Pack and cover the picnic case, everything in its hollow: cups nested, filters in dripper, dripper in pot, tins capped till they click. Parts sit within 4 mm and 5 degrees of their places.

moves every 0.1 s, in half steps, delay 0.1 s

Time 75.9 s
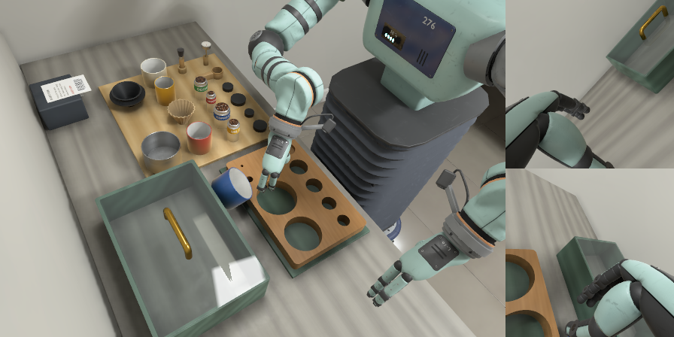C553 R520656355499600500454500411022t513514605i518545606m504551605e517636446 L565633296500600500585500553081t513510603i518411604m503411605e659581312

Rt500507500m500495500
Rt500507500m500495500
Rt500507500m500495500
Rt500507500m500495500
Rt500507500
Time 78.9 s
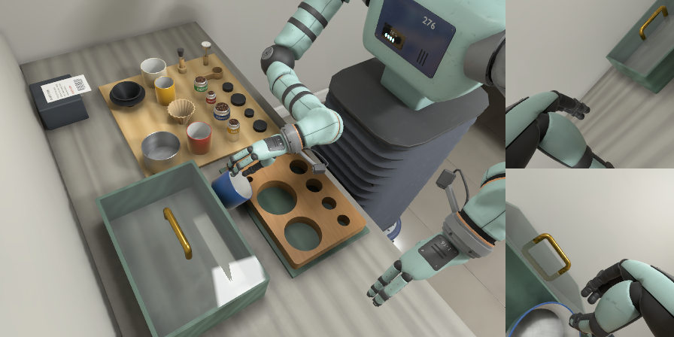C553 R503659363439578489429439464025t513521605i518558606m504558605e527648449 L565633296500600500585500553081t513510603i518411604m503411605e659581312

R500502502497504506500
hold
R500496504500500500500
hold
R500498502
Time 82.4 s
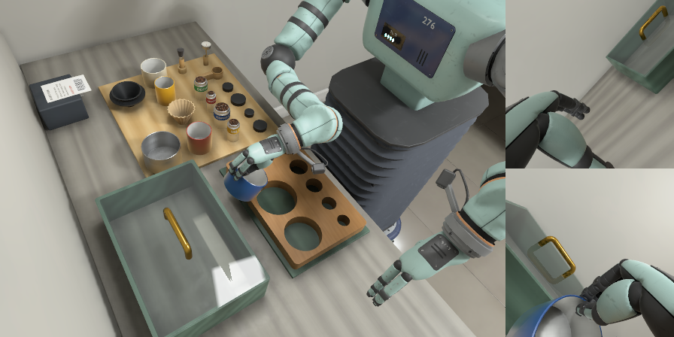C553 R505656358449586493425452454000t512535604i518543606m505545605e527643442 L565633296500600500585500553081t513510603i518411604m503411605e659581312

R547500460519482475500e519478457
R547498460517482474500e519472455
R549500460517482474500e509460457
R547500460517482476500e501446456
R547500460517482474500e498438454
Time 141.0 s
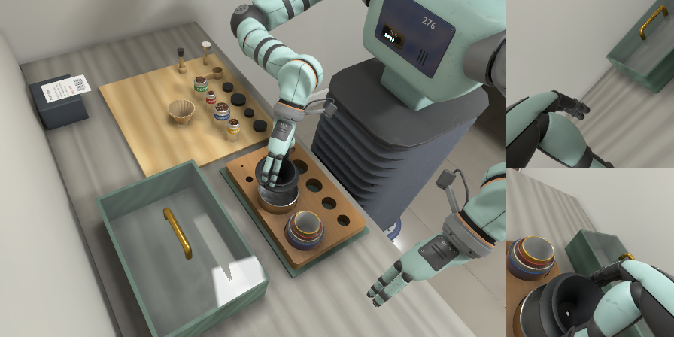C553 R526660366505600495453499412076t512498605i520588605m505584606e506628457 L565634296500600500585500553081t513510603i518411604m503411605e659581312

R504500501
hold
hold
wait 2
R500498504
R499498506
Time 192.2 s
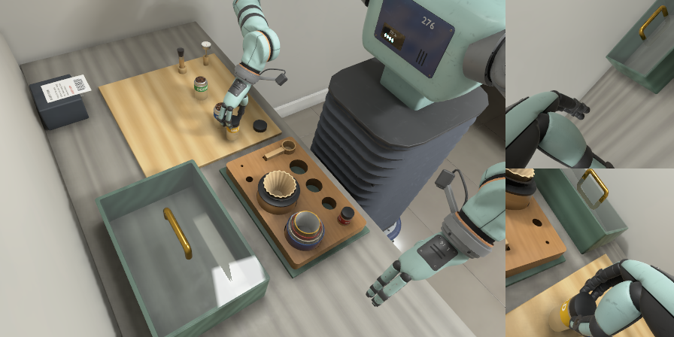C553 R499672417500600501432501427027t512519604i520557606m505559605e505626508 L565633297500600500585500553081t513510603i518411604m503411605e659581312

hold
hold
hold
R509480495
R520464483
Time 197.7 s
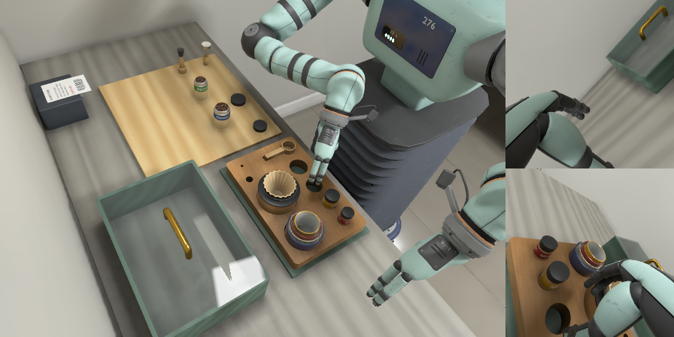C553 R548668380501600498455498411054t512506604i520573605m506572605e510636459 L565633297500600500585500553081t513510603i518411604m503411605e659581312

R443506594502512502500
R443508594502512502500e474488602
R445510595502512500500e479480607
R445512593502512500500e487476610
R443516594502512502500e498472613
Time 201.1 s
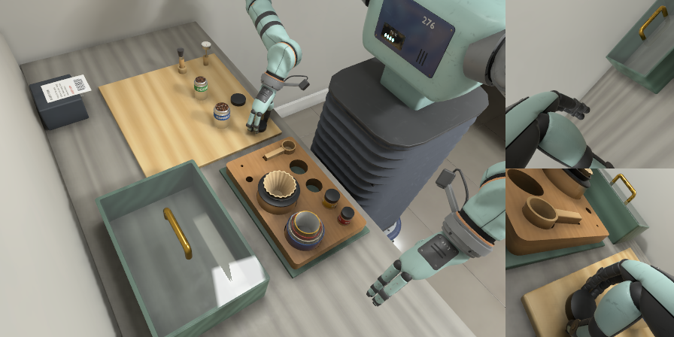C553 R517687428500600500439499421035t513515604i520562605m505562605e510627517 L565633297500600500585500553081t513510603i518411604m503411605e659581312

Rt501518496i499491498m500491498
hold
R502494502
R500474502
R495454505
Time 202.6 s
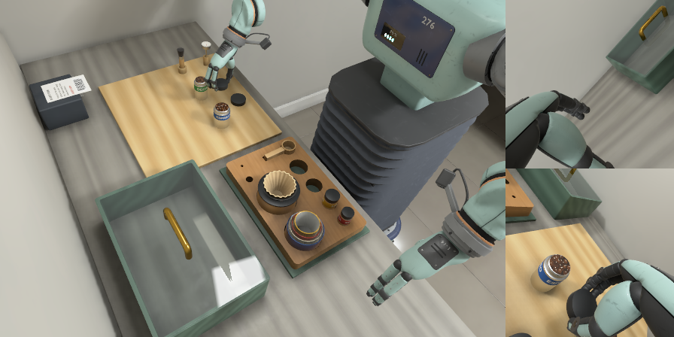C553 R484668451499600500423499436033t513516604i520562605m506562605e514593534 L565633297500600500585500553081t513510603i518411604m503411605e659581312

R446506539500508502500
R469510524
R485506512
hold
hold
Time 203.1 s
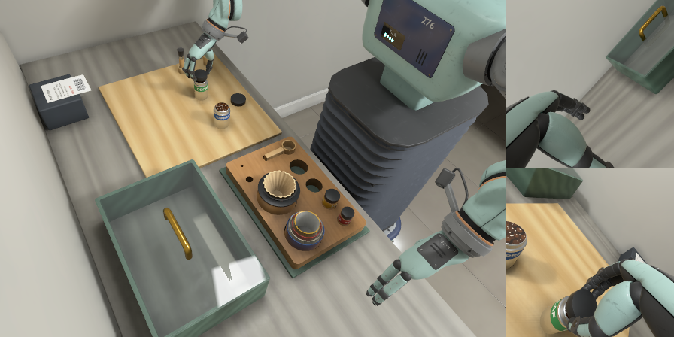C553 R473670458499600500420499440033t513516604i520562605m504562605e515592535 L565633297500600500585500553081t513510603i518411604m503411605e659581312

hold
hold
R502502498
R502506498
R502508500
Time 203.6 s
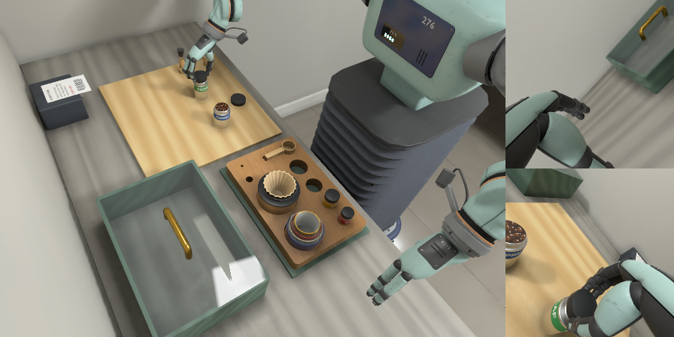C553 R473671458499600500420499440033t513516604i520562605m504562605e515593534 L565633297500600500585500553081t513510603i518411604m503411605e659581312

R502506500
R502506500
R502508502
R502508502
R502508502
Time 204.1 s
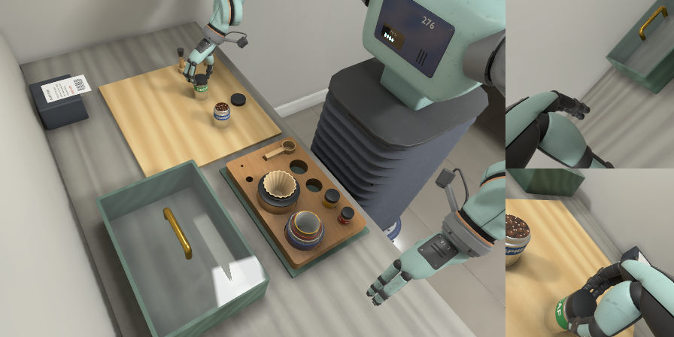C553 R473673457499600500420499440033t513516604i520562605m504562605e515595534 L565633297500600500585500553081t513510603i518411604m503411605e659581312

R500508502
R500510502
R500510502t501525493i499488498
R500508502
R500498502
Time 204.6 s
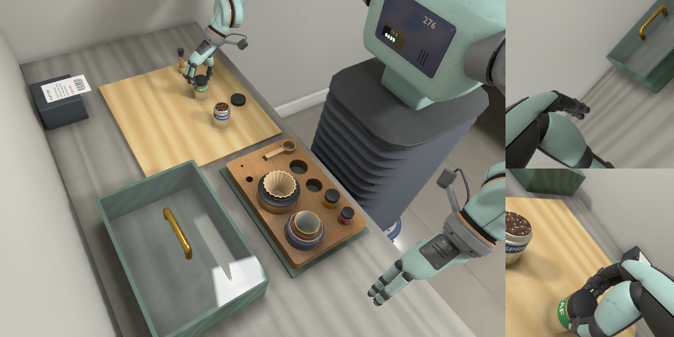C553 R473674457498600500420498440033t513516604i520561605m504562604e514596534 L565633297500600500585500553081t513510603i518411604m503411605e659581312

R500488502
R500480502
R502476502
R504484501
hold
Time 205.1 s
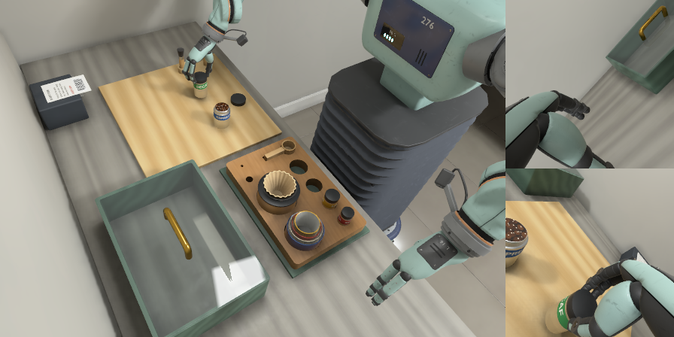C553 R473671458499600500420499440033t513516604i520561605m504562605e515594534 L565633297500600500585500553081t513510603i518411604m503411605e659581312

R502496500
hold
hold
hold
R506474497
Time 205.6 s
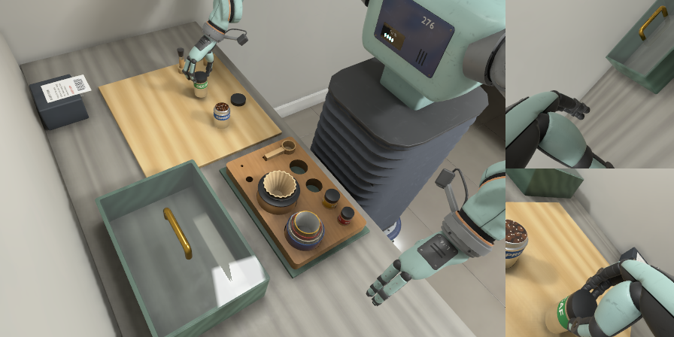C553 R473671457499600500420499440033t513516604i520561605m504562605e515594534 L565633297500600500585500553081t513510603i518411604m503411605e659581312

R511452491
R525444477500498500500
R540444461500496500500
R554452445500492498500
R564464434500486498500e475512473
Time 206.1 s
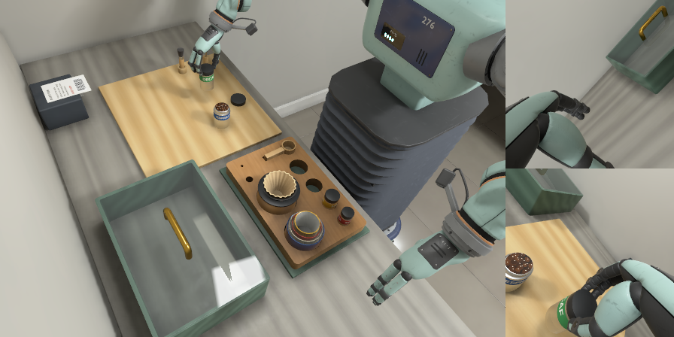C553 R481657449499600500422499437033t512516604i520561605m504562605e514590533 L565633297500600500585500553081t513510603i518411604m503411605e659581312

R570474427500484500500e465524458
R571482425500484500500
R571490425500484500500
R571492425498484500500
R573498425498484498500
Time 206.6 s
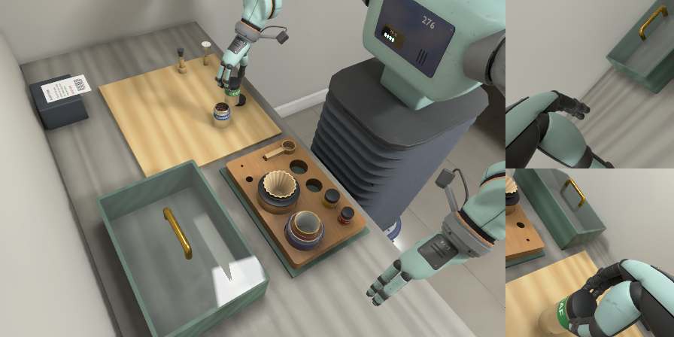C553 R501653427499600500433499426033t512516604i520561605m504562605e503600518 L565633297500600500585500553081t513510603i518411604m503411605e659581312

R575500424498484498500
R573500425500484500500
R573500425500484500500
R573500425498486500500
R574502427498486500500
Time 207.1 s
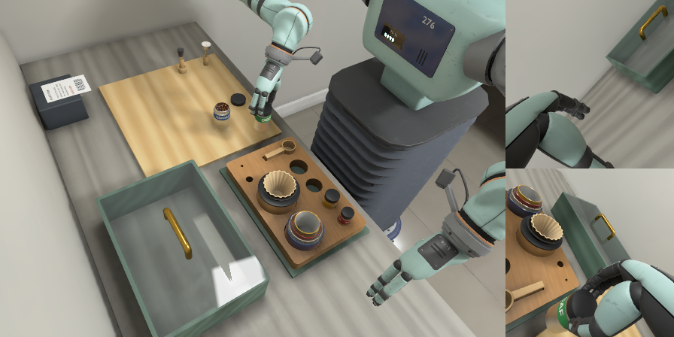C553 R521654406499600499444499417033t512516604i520561605m504562605e496612490 L565633296500600500585500553081t513510603i518411604m503411605e659581312

R572504427498484500500
R572506427498484500500
R572508429500484498500
R572512429500484498500
R566518431498488500500
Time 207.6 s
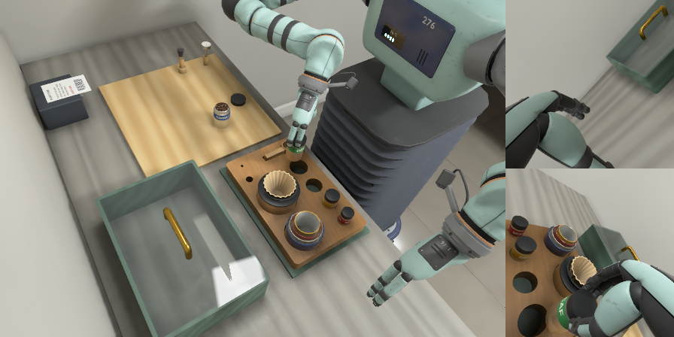C553 R541657384500600500458499409033t512516604i520561605m504562605e501619461 L565633296500600500585500553081t513510603i518411604m503411605e659581312

R559524438498492500500
R541528459
R524526479
R509516495
hold
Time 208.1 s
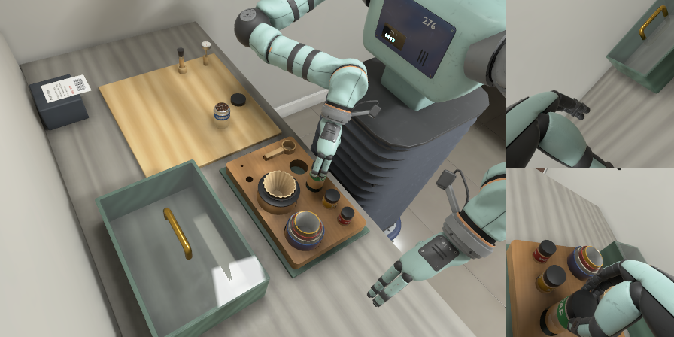C553 R551664374499600499461499408033t512516604i520561605m504562605e508625450 L565633296500600500585500553081t513510603i518411604m503411605e659581312

hold
R500498502498500500500
hold
hold
hold
hold
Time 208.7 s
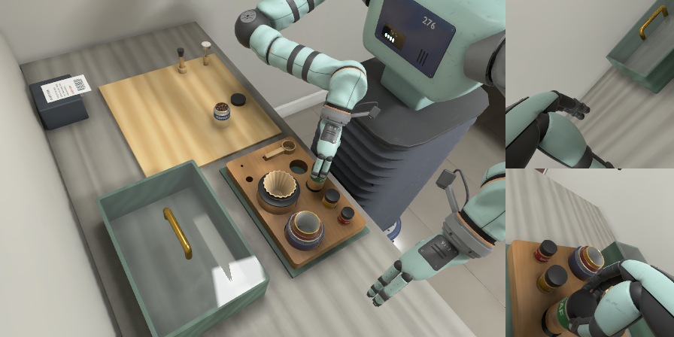C553 R551665374499600498461498408033t512516604i520561605m504562605e508625450 L565633296500600500585500553081t513510603i518411604m503411605e659581312

R499496504
hold
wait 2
R500500504
R502504504
R502508504
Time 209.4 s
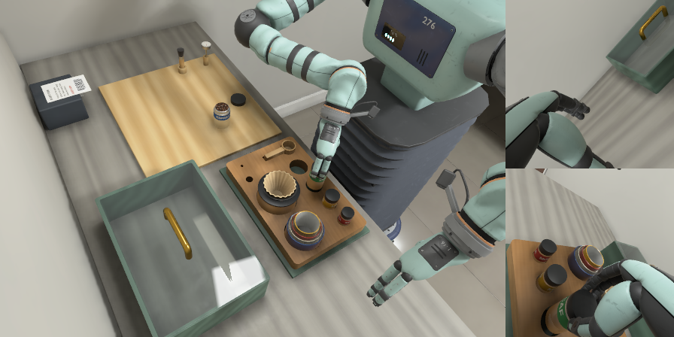C553 R551665374499600498461498408033t512516604i520561605m504562605e508626450 L565633296500600500585500553081t513510603i518411604m503411605e659581312

R500512504
R500522502e502506502
R500528502
R500528504
R500524504
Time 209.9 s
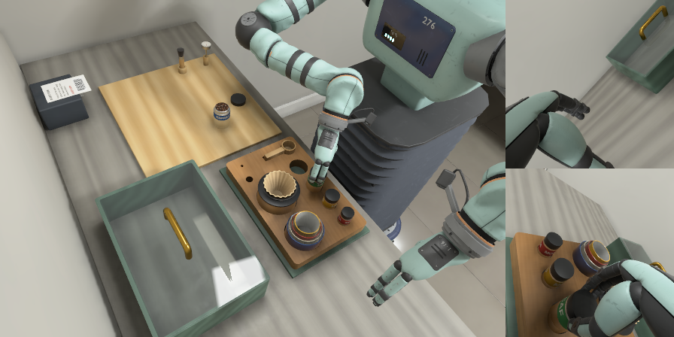C553 R551672374499600498461498408033t512516604i520561605m504562605e509629452 L565633296500600500585500553081t513510603i518411604m503411605e659581312

R502512502
hold
hold
Rt500519495i499491498m501490497
Rt500507499i500497499m500497499
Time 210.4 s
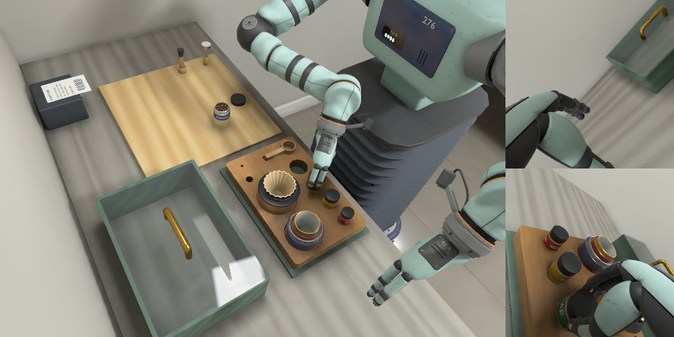C553 R551674374499600498461498408033t512516604i520561605m504562605e509630452 L565633296500600500585500553081t513510603i518411604m503411605e659581312

Rt500499500i500501500m500501500
Ri500501500
Rt501499500i500502500m500502500
Rt501498500i500502500m500502500
Rt501494500i500506500m500506500
hold
Rt500497500m500503500
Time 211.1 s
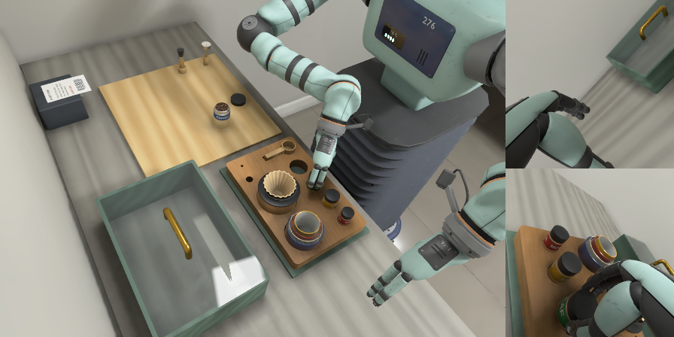C553 R551674374499600498461498408044t513511604i520567605m505567605e509630452 L565633296500600500585500553081t513510603i518411604m503411605e659581312

hold
R500494504m501500500
R500482504
R499468504t500498500i500503500m500502500
R490468515t500494500i500507500m500506500
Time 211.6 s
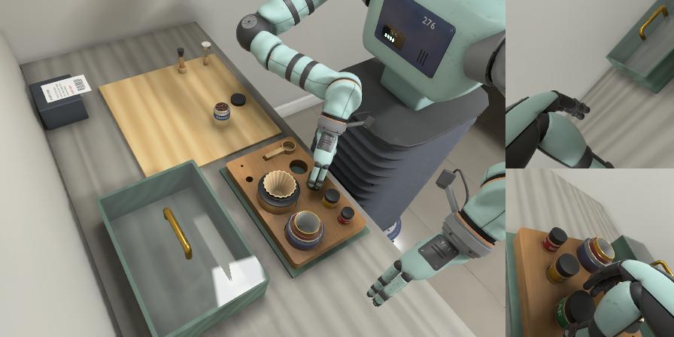C553 R551671375499600498461498408049t513509604i520570605m505570605e509628452 L565633296500600500585500553081t513510603i518411604m503411605e659581312

R482476532500502500500i500506500
R469484556500508500500
R455490574502514500500
R450494585502518500500e472486580
R448498587502518500500
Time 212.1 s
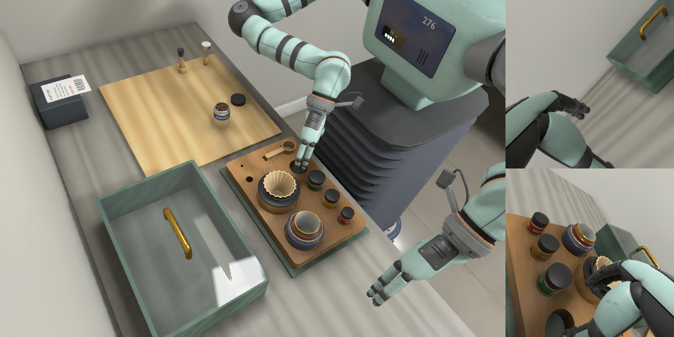C553 R541667390500600498452498412060t513503604i520575605m505575605e502625467 L565633297500600500585500553081t513510603i518411604m503411605e659581312

R446502587502518500500
R446504589502520500500
R448506589502520500500
R448506589500518500500e502470602
R446508589502518502500e506462602
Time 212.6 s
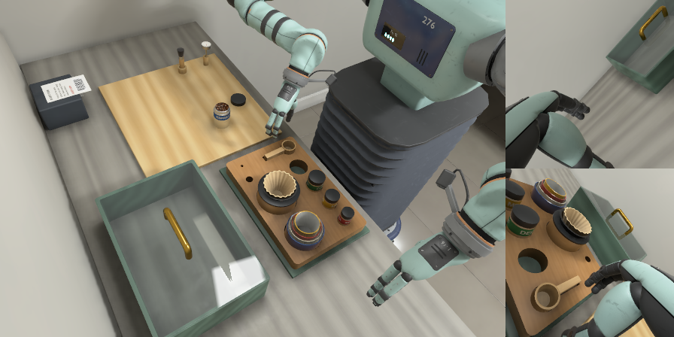C553 R526669414500600499438499422060t513503604i520575605m505575605e500620496 L565633296500600500585500553081t513510603i518411604m503411605e659581312

R448508585502518500500
R453508578500516500500e539496604
R455508574502516500500e563534607
R453512578502516500500e560510595
R452516584500518502500e544462581
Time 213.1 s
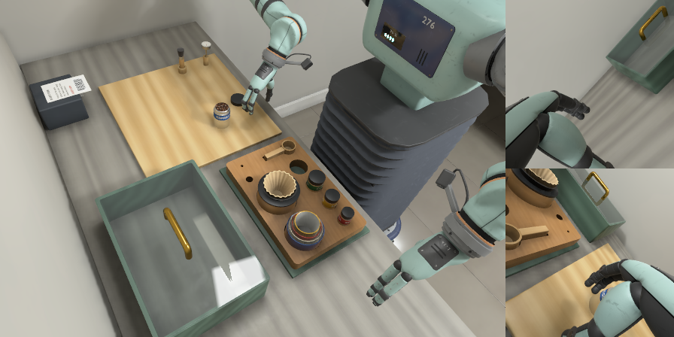C553 R512672437501600500426500433060t513503604i520575605m505575605e511618525 L565633297500600500585500553081t513510603i518411604m503411605e659581312

R452520582500516502500
R453524576502512500500
R465526561502508500500
R479528539
R490520519
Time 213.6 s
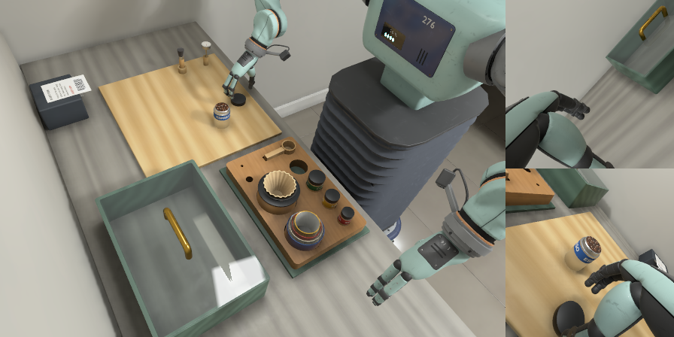C553 R502679454501600500420501440060t513503604i520575605m505575605e519606537 L565633297500600500585500553081t513510603i518411604m503411605e659581312

R497506506
hold
hold
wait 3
R502498500
hold
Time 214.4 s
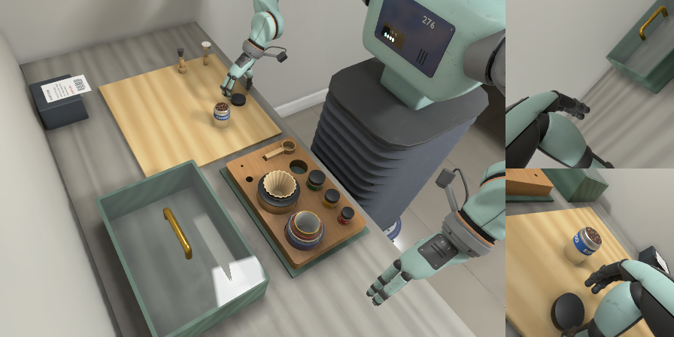C553 R501681455500600501420501440060t513503604i520575605m505575605e519606537 L565633297500600500585500553081t513510603i518411604m503411605e659581312

R502498500
hold
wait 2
Re515524508
Re532550518
Re541562519
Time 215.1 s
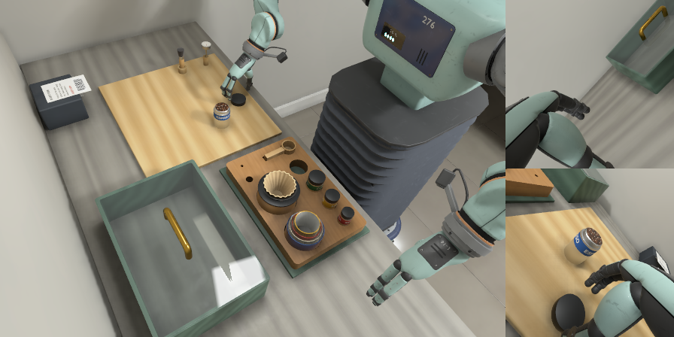C553 R501680455501600501420501440060t513503604i520575605m505575605e522612539 L565633297500600500585500553081t513510603i518411604m503411605e659581312

R502498500e546572516
Re554580512
Re563588502
Re570594493
Re574598481
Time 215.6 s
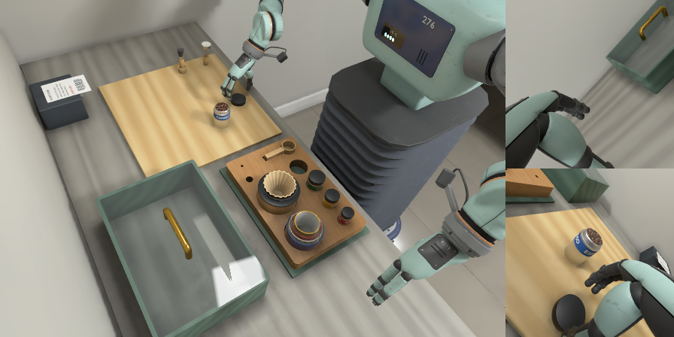C553 R501680455501600500420501440060t513503604i520575605m505575605e538634541 L565633297500600500585500553081t513510603i518411604m503411605e659581312

R502498502500500502500e578596466
Re581594452
Re579590438
R500498500e574580427
R500498500e546548446
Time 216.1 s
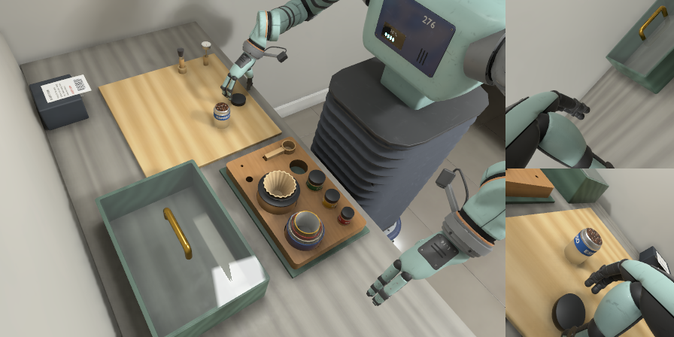C553 R501681455501600500420500440060t513503604i520575605m505575605e560658527 L565633297500600500585500553081t513510603i518411604m503411605e659581312

R502498500e515518478
hold
hold
hold
R500512502
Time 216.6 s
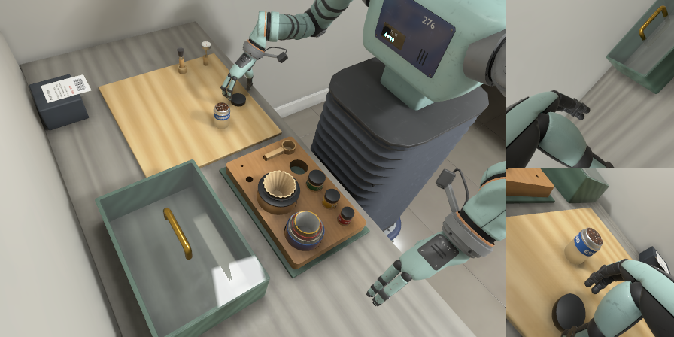C553 R501681455500600500420500440060t513503604i520575605m505575605e562661524 L565633297500600500585500553081t513510603i518411604m503411605e659581312

R498526502t500504500i500497500m500497500
R500528502498500500500t500506500i500495500m500495500
R500522502t500506500i500495500
R500512502t500505500i500495500m500495500
Rt500505500i500495500m500495500
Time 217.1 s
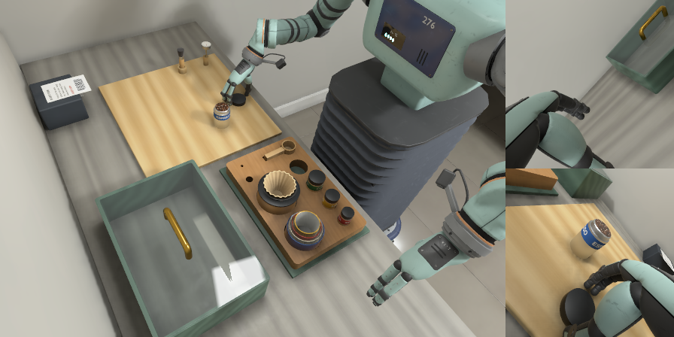C553 R501687455500600500420500440050t513509604i520571605m505571605e565661524 L565633297500600500585500553081t513510603i518411604m503411605e659581312

Rt500505500i500495500m500495500
Rt500504500i500495500m500495500
Rt500499500i500499500m500501500
Rt501510499i499496500m500497500
Rt501521496i499491499m500492498
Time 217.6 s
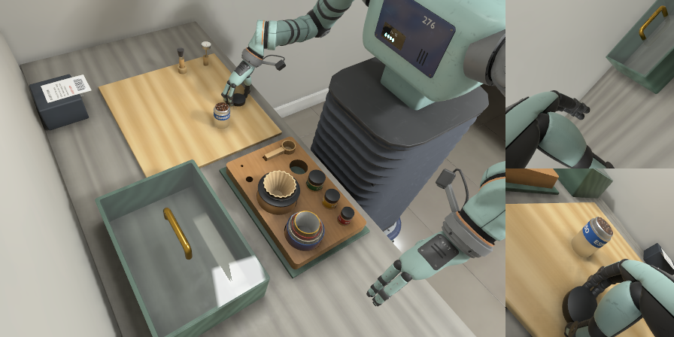C553 R501687455500600500420500440044t513510605i520566605m505567605e565661524 L565633297500600500585500553081t513510603i518411604m503411605e659581312

Rt502528493i499487498m500487497
hold
Rt502527493i498484497m500485496
Rt502526493
hold
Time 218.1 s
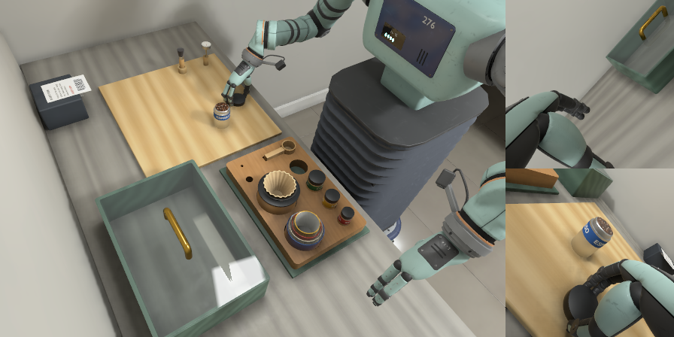C553 R501687455500600500420500440039t513514604i520566605m506565605e565661524 L565633297500600500585500553081t513510603i518411604m503411605e659581312

R502494502
R500474498
R497450494
R489436477500498500500
R481432458500494500500
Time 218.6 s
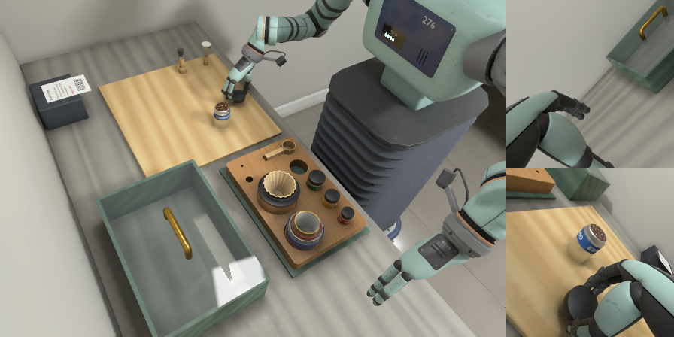C553 R500680453500600500420500440039t513514604i520565605m506565605e558661522 L565633297500600500585500553081t513510603i518411604m503411605e659581312

R472438439500492500500
R464448424500492500500e410500426
R467464425500492500500e427498426
R472480437500492500500e449498442
R483500460
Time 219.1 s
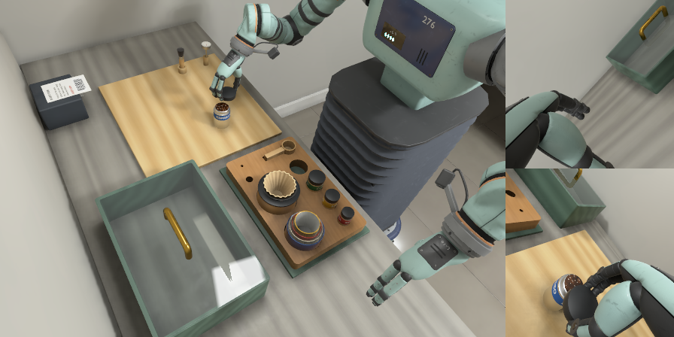C553 R492667435500600500425501434039t513514604i520565605m506565605e537660505 L565634296500600500585500553081t513510603i518411604m503411605e659581312

R492514481498498500500
R497512494
hold
hold
hold
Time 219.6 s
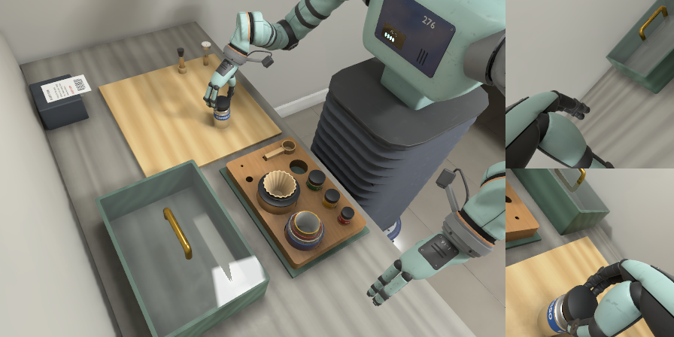C553 R490669431500600500426500433039t513514604i520565605m506565605e537661503 L565633297500600500585500553081t513510603i518411604m503411605e659581312

hold
hold
R500498504
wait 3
R502502502
R504506501
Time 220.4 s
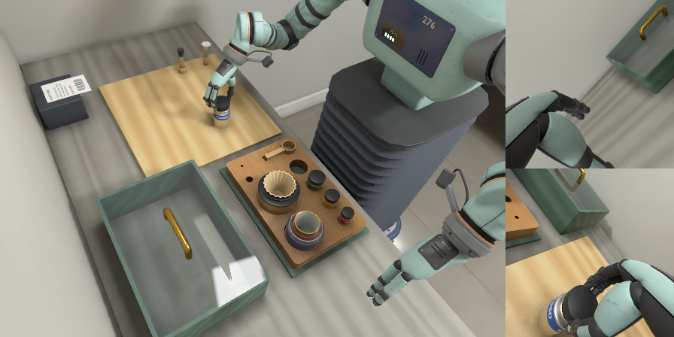C553 R490670431500600500426500433039t513514604i520565605m506565605e537661504 L565633297500600500585500553081t513510603i518411604m503411605e659581312

R502506502
R500506502
R500508502
R502508502t503527492m499487496
R502508502
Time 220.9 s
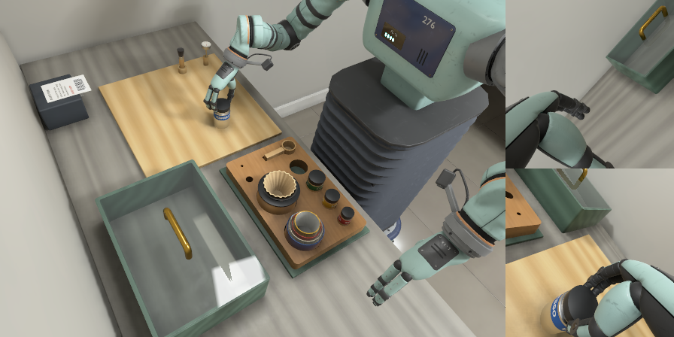C553 R490672431500600500426500433039t513514604i520565605m506565605e539662504 L565633297500600500585500553081t513510603i518411604m503411605e659581312

R500508502
R500508502
R502510502
R500510502
R500508502
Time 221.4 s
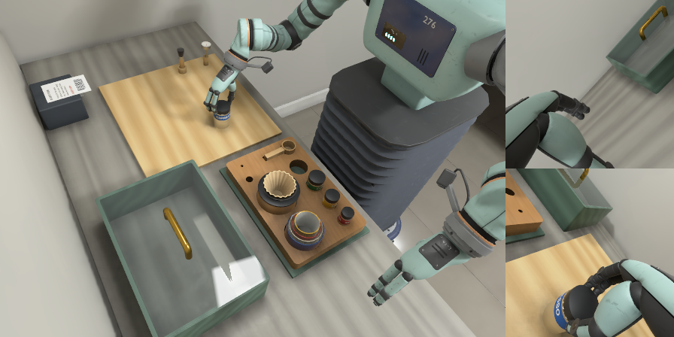C553 R490674431500600499426499433039t513514604i520565605m505564605e540662505 L565633297500600500585500553081t513510603i518411604m503411605e659581312

R500498502
R500488502
R500480504
R502476504
R502482502
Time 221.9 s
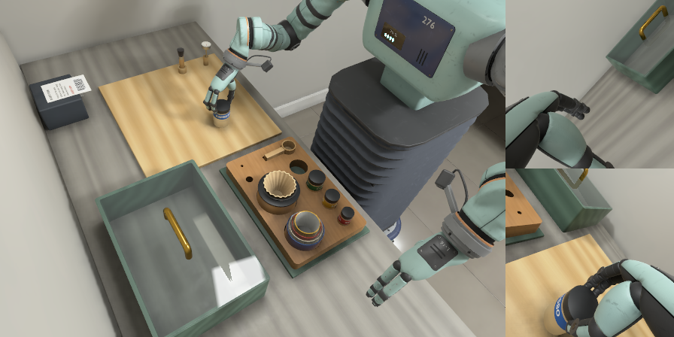C553 R490672431500600500426500433039t513514604i520565605m505564605e538661504 L565633296500600500585500553081t513510603i518411604m503411605e659581312

hold
hold
hold
R517492488
R535486474500496500500
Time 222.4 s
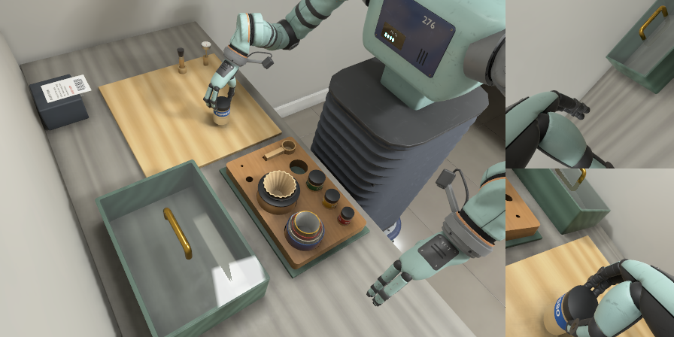C553 R491670430500600500426500433039t513514604i520565605m505564605e538661503 L565633297500600500585500553081t513510603i518411604m503411605e659581312

R553480459500490500500
R568474449498486498500t501527493m500488497
R574472445498484498500e504512447
R574474443500484498500
R573474441500484498500
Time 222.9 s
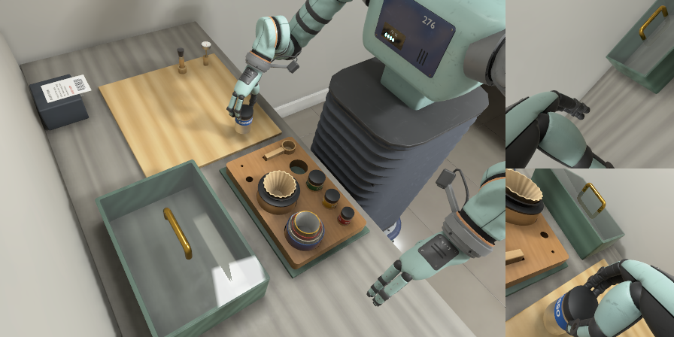C553 R509664415501600499435500424039t512514604i520565605m505564605e538664491 L565633296500600500585500553081t513510603i518411604m503411605e659581312

R573472441498484498500
R576474442498484498500
R576478442498482498500
R576484442498482498500e489490447
R574490443498484498500e469480457
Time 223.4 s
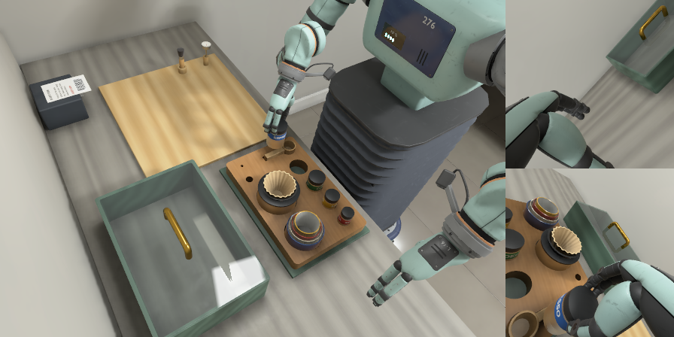C553 R530658398502600498448500415039t512514604i520565605m505565605e539664473 L565633296500600500585500553081t513510603i518411604m503411605e659581312

R561504452500488498500e470480469
R546516464500494498500e478484483
R530522480e486492500
R515526492498498498500
R506516499
